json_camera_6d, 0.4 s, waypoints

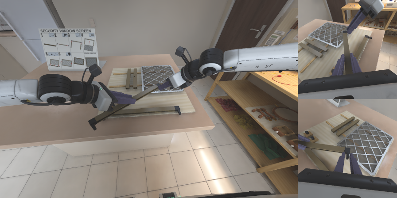R 74 -66 528, -43 17 89, 76 -46 46, 20. L -83 1 461, 59 10 80, 65 54 -54, 23. Base. Head -5 45. Camera 1316, 0 -71 -71
{"right": {"position": [0.074, -0.066, 0.528], "rotation": [-0.484, -0.872, -0.068, 0.762, -0.459, 0.457], "gripper": 0.020}, "left": {"position": [-0.083, 0.001, 0.461], "rotation": [0.488, -0.836, -0.252, 0.646, 0.539, -0.541], "gripper": 0.023}, "base": [0.000, 0.000, 0.000], "head": [-0.087, 0.786]}

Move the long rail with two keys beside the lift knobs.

{"right": {"position": [0.074, -0.067, 0.528], "rotation": [-0.478, -0.875, -0.073, 0.765, -0.456, 0.455], "gripper": 0.020}, "left": {"position": [-0.084, 0.001, 0.461], "rotation": [0.487, -0.836, -0.252, 0.646, 0.539, -0.541], "gripper": 0.000}, "base": [0.055, 0.003, 0.093], "head": [-0.084, 0.786]}
